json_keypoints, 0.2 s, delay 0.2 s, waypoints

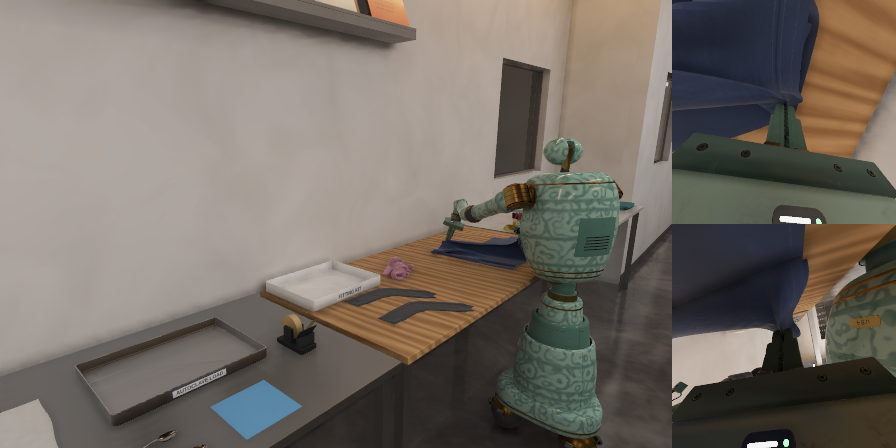R 356 -14 112, -48 77 -41, -85 -53 0, 4. L 638 261 62, 5 31 -95, 80 56 22, 3. Base. Camera -1581 1438 706, 95 -21 -22, -22 -98 -1
{"right": {"points": [414.5, -107.0, 162.1, 366.4, -8.2, 112.4, 346.4, -20.8, 112.3]}, "left": {"points": [631.9, 223.9, 176.4, 646.6, 267.1, 64.8, 628.4, 254.4, 59.8]}, "base": [0.0, 0.0, 0.000]}

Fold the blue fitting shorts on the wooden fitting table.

{"right": {"points": [426.9, -126.0, 137.9, 380.2, -30.1, 81.6, 361.3, -42.1, 81.5]}, "left": {"points": [636.9, 217.7, 165.0, 651.7, 260.9, 53.4, 633.8, 248.3, 48.4]}, "base": [0.1, -0.2, 0.000]}
